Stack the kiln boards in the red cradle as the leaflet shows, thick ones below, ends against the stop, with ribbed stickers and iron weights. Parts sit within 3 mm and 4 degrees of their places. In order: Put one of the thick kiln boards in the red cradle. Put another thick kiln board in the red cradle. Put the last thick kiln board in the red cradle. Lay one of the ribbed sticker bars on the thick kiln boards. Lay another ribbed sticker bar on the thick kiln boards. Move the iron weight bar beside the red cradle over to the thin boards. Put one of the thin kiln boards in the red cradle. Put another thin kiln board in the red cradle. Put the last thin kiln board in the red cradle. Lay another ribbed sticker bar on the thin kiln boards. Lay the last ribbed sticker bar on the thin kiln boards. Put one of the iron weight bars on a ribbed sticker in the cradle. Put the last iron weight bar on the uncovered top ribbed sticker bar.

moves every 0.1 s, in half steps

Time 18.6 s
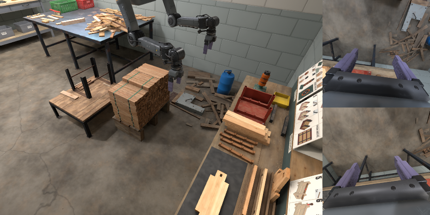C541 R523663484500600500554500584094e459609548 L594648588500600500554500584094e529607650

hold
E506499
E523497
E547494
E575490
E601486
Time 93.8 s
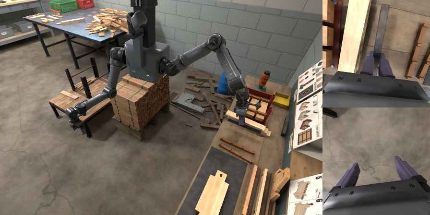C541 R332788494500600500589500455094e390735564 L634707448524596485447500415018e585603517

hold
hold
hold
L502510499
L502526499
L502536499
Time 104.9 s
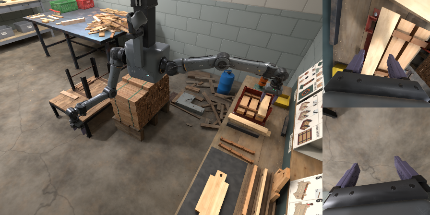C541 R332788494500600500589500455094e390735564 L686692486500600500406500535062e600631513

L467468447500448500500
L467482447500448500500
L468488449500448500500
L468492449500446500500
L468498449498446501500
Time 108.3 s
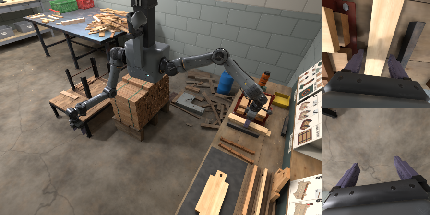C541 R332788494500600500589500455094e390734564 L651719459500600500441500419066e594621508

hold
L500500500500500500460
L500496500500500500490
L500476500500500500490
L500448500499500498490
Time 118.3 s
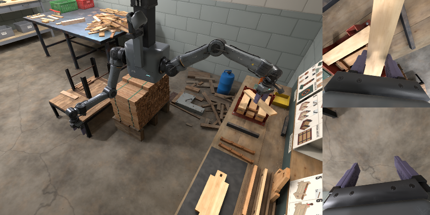C541 R332788494500600500589500455094e390734564 L664682475500600500403500475049e586607511

L527500558500558500500
L527500558500558500500
L527504558500560500500
L526510560499560498500
L526512557499556498500
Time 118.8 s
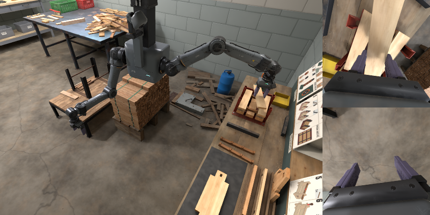C541 R332788494500600500589500455094e390734564 L672684491500600500405500532049e588606518

L520518544500542500500
L513522528500528500500
L506514513502514499500
hold
L500498500500500500500
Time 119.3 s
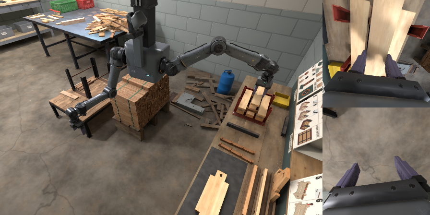C541 R332788494500600500589500455094e390734564 L675688498500600500415500553049e590608520

hold
L500504500
L501530502
L501558502
L502572503
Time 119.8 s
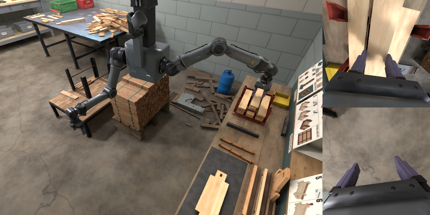C541 R332788494500600500589500455094e390734564 L675694499500600500415500553049e592610520

L503568505
L503548505
L505526504
L504510502
hold
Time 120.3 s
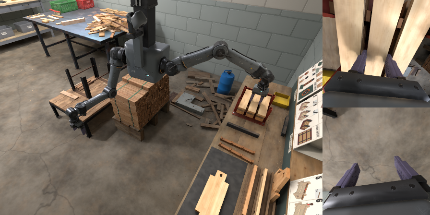C541 R332788494500600500589500455094e390734564 L676705500500600500415500553049e595615520

hold
hold
L500500500500502500514
L500500500500502500505
L500500500500500500500
hold
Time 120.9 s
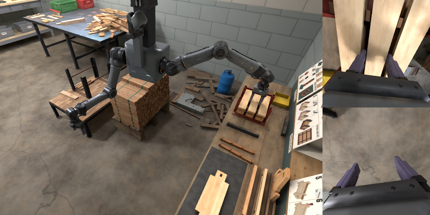C541 R332788494500600500589500455094e390734564 L676705500500600500415500553061e595615520

hold
hold
hold
hold
L500486500
L500462500
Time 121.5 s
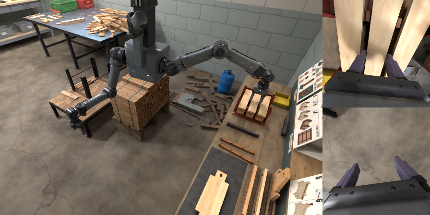C541 R332788494500600500589500455094e390734564 L676703500500600500415500553054e595615520

L494446490500494500500
L483444468500484500500
L469460444500472500500
L457482421500462500500e482484478
L450498406500456500486
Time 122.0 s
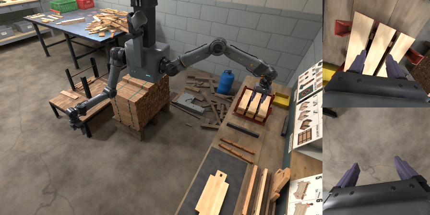C541 R332788494500600500589500455094e390735564 L668693485500600499405500532054e589608517

L447500404500452500500
L448500405500452500500
L449500404500452500500
L449500404501452502500
L449500404501454502500
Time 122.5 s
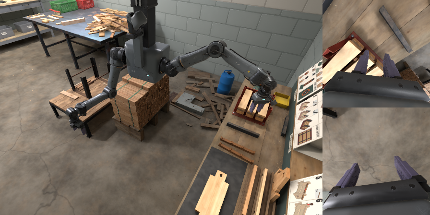C541 R332788494500600500589500455094e390735564 L654693459500600500401500486040e585608507

L449502404498454501500
L448502405498452501500
L448504405500452500500
L449506404500454500500
L449510404500454500500
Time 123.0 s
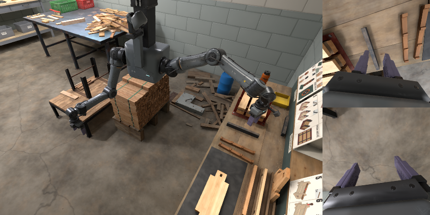C541 R332788494500600500589500455094e390735564 L640694433500600500417500444040e581614493

L449512404500452500500
L449522407500454500500
L451534410499456498500
L463542429499464498500
L478544457498478501500
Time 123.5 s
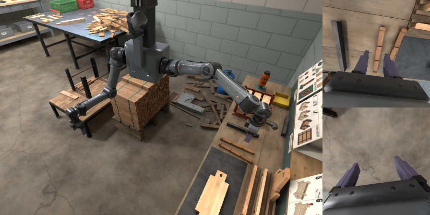C541 R332788494500600500589500455094e390735564 L627702410500600501444501417040e574627475

L490532480498490501500
L499514494
hold
hold
hold
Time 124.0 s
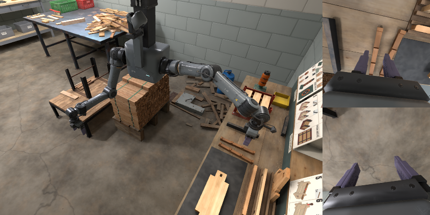C541 R332788494500600500589500455094e390735564 L627705409500600500447500415040e574630474

L481516512
L463536523
L463554523
L475564516
L486558508
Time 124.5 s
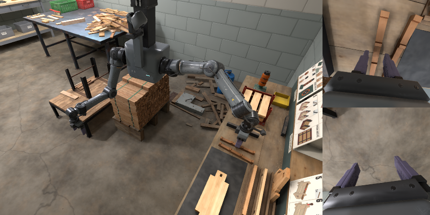C541 R332788494500600500589500455094e390735564 L620718413500600500447500415040e578627479

L497544502
L502524499
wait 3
L500500500500500500460
hold
hold
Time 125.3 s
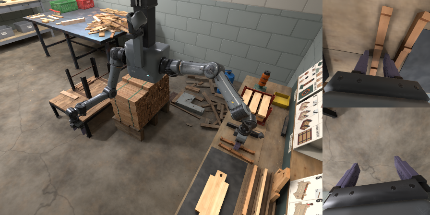C541 R332788494500600500589500455094e390735564 L620722413500600500447500415040e580630479

hold
hold
hold
hold
hold
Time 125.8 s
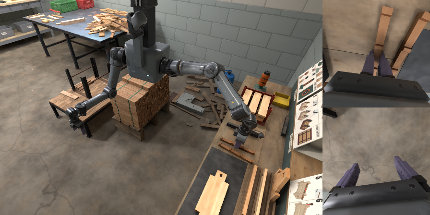C541 R332788494500600500589500455094e390735564 L620722413500600500447500415017e580630479

L500486500
L500462500
L504434507
L512414519
L522408536
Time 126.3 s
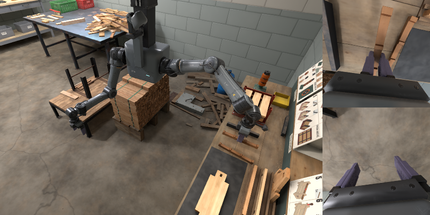C541 R332788494500600500589500455094e390735564 L621707416500600499447499415017e578623482

L537418555e509460537
L546434570
L550450580
L553462585
L557470587
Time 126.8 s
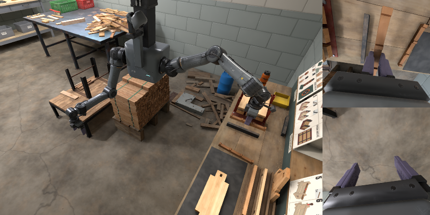C541 R332788494500600500589500455094e390734564 L634691437500600499447499415017e583613496

L558476589
L558484589
L559488590
L559492590
L559494590
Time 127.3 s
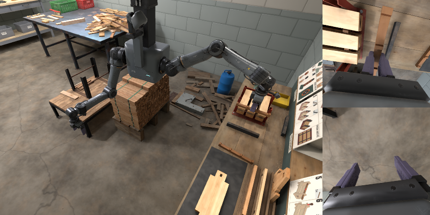C541 R332788494500600500589500455094e390734564 L651688461500600500447500415017e588609509

L558498589
L559500590
L559500590
L559498590
L559498590
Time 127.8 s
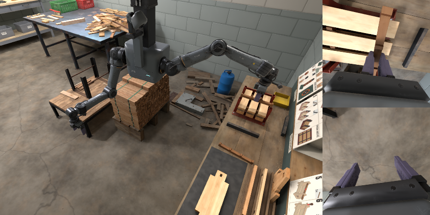C541 R332788494500600500589500455094e390734564 L667687486500600500447499415017e592611518

L559500590
L559500590
L559500590
L559500590
L551500577
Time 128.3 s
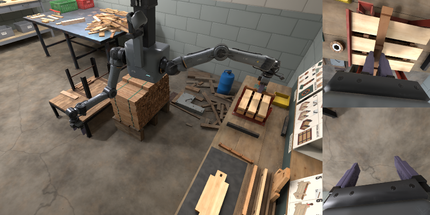C541 R332788494500600500589500455094e390734564 L683687511500600500447499415017e598619523

L539500558
L524500535
L510500512
hold
hold
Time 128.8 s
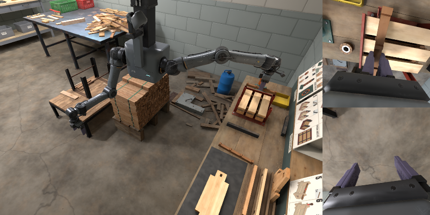C541 R332788494500600500589500455094e390734564 L687687517500600500447500415017e601625524

hold
L500508500
L500518500
L500524500
L500526500
